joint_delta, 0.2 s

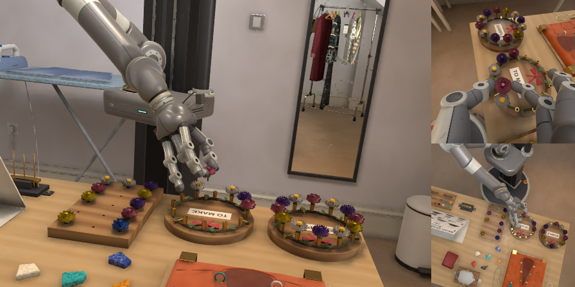R joints 23 49 70 137 69 -7 -43, 323 423 113, -5 71 -71, 100 9 2, 29, tips 0 -27 176, 30 94 176, 0 25 178, -30 98 176. Torso joints 706. Camera 1175 916 453, -84 -47 -28, -50 86 8

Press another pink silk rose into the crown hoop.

R491568515513428418587485t500511497i500500500m500483494r500500500
